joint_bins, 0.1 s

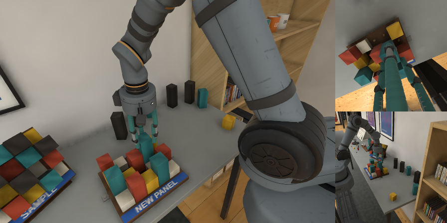R joints -60 49 27 112 -13 43 -13, 491 200 142, 6 -1 -100, 24 -97 2, 52. Torso joints 833. Base. Camera 89 398 557, 65 -49 -57, -63 -77 -5

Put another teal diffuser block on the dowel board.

128 129 130 129 129 124 129 64 128 128 128 128
